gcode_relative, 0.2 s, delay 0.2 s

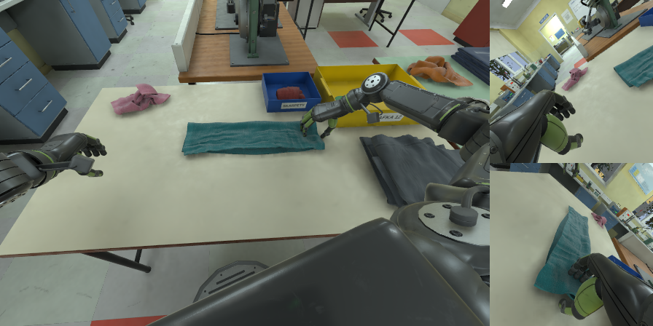R 450 -444 17, 5 7 -100, 49 87 9, 49, tips 15 15 124, 21 79 125, 4 79 125, -13 78 122, -28 79 110. L 493 210 124, 25 -5 -97, -95 17 -26, 40, tips 15 -19 124, 21 -74 126, 4 -74 125, -13 -75 122, -27 -76 109. Base. Head -22 54. Camera 88 -27 516, 54 -22 -81, -37 -93 0

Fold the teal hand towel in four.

T1 G91 G1 X0.9 Y1.5 Z-0.1 A0.7 B-0.3 C-0.1 S23.9
T1 M100 (thumb) 0.3 5.8 -0.4
T1 M100 (index) -0.1 -3.4 -0.5
T1 M100 (middle) 0.0 -2.7 -0.1
T1 M100 (ring) 0.0 -2.1 0.1
T1 M100 (little) 0.0 -2.0 0.0
T2 G91 G1 X0.0 Y0.0 Z0.0 A0.0 B0.0 C0.0 S40.6
